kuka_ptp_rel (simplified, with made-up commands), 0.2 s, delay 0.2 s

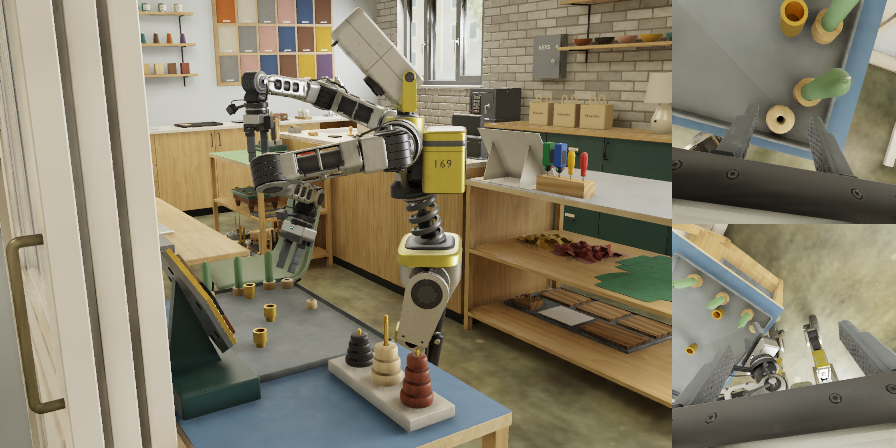R joints 113 13 -93 75 -69 98 -117, 465 -23 1183, 0 0 -100, 0 -100 0, 110. L joints 83 20 -114 116 58 -91 -31, 361 104 889, 30 30 -90, 71 -70 0, 52. Torso joints 473. Base. Camera -126 1788 1417, 19 -95 -23, -98 -19 -3

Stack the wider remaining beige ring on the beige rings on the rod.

R: PTP_REL {A1 0.03, A2 0.07, A3 0.01, A4 0.16, A5 0.01, A6 -0.02, A7 0.09}
L: PTP_REL {A1 -2.40, A2 -0.75, A3 -1.61, A4 -2.44, A5 -2.55, A6 1.67, A7 0.25}
